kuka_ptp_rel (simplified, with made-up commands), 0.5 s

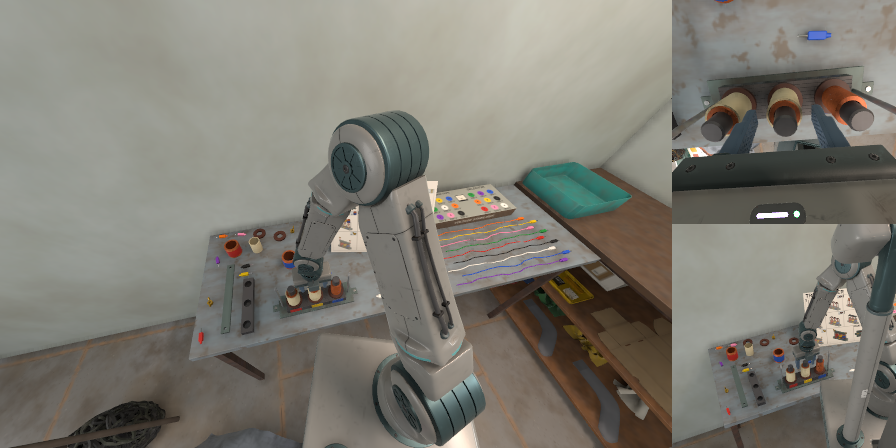R joints -33 32 15 133 -45 15 71, 330 267 111, 10 4 -99, 32 -95 0, 63. Torso joints 601. Base. Head 6 49. Camera 2 159 810, 66 7 -75, 10 -99 0

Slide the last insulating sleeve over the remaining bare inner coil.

PTP_REL {A1 8.09, A2 3.12, A3 12.80, A4 -13.23, A5 4.21, A6 13.25, A7 -14.75}
